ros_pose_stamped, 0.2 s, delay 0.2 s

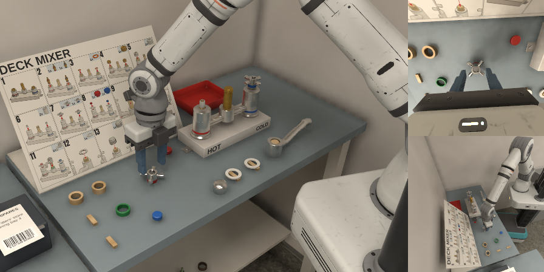R 396 446 52, 0 0 -100, 44 -90 0, 46. Camera -453 610 725, 78 -27 -57, -29 -95 4
pose: {position: {x: 0.3958, y: 0.4455, z: 0.0523}, orientation: {x: -0.975, y: -0.223, z: 0.002, w: 0.000}}
gripper: {position: 0.0462}

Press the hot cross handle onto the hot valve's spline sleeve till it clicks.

pose: {position: {x: 0.3957, y: 0.4456, z: 0.0323}, orientation: {x: -0.976, y: -0.219, z: 0.003, w: 0.000}}
